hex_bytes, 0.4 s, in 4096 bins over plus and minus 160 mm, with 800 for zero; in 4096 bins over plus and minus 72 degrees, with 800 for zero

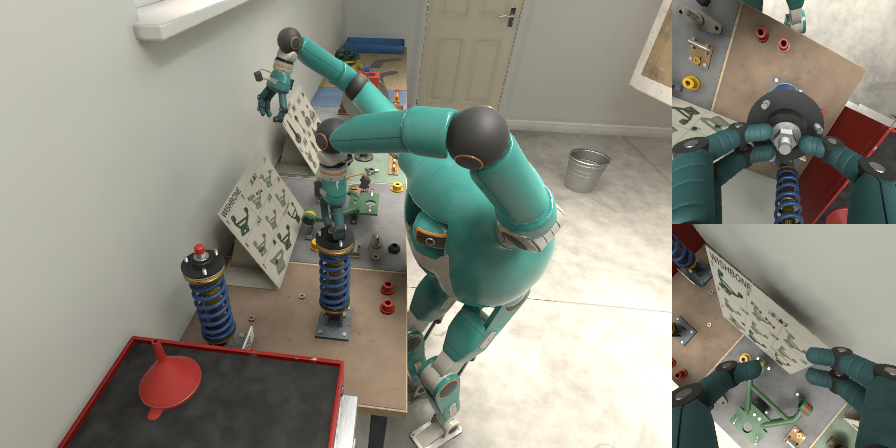R -204 487 1237, -30 93 -22, -59 0 81, 42, tips 0 -30 129, 12 29 130, -12 29 130. L -4 574 778, 0 100 1, 24 1 -97, 23, tips 0 23 130, 12 -19 131, -12 -16 131. Base. Camera 895, 0 58 81, 100 0 0

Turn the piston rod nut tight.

800800800800800800A9C8008008008008008008008008008008007F1800800800C6280088E83480078782280077C823800800800
